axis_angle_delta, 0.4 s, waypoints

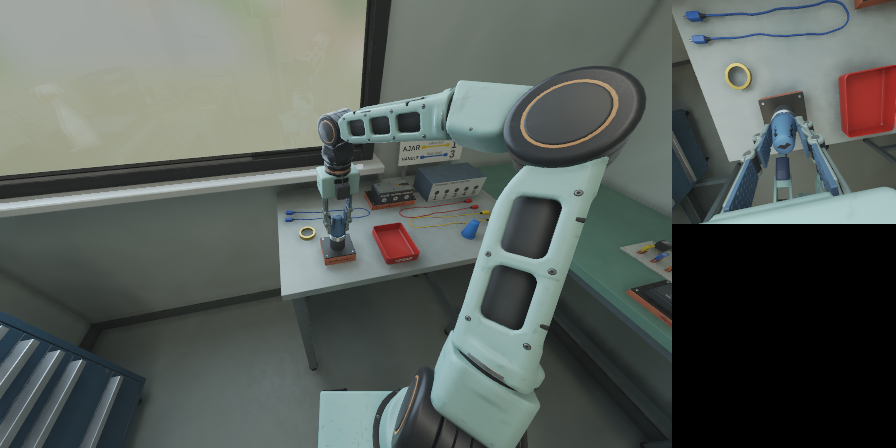R 490 132 986, 0 0 -100, 29 -96 0, 40. Camera 3 135 1438, 74 0 -68, 0 -100 0

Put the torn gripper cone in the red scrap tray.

position: 0.3 -1.7 3.4; rotation: 0.01 0.00 -1.00 4.8; gripper: 2.6
